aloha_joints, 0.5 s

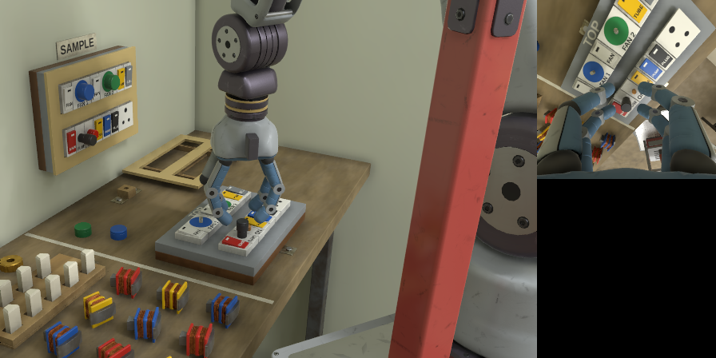R joints -15 24 131 -2 23 121, 694 106 858, 4 -1 -100, -23 -97 0, 31, tips 18 -23 146, 18 24 147, -18 24 147, -18 -25 146. Torso joints 381. Base. Camera -35 469 1265, 80 -45 -40, -47 -88 5
[-0.268, 0.417, 2.282, -0.041, 0.408, 2.104, 0.25, 0.018, -0.023, 0.146, 0.018, 0.024, 0.147, -0.018, 0.024, 0.147, -0.018, -0.025, 0.146, 0.381, 0.000, 0.000, 0.000]

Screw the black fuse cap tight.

[-0.270, 0.404, 2.277, -0.031, 0.424, 2.000, 0.10, 0.018, -0.013, 0.146, 0.018, 0.015, 0.147, -0.018, 0.012, 0.147, -0.018, -0.017, 0.146, 0.381, 0.000, 0.000, 0.000]
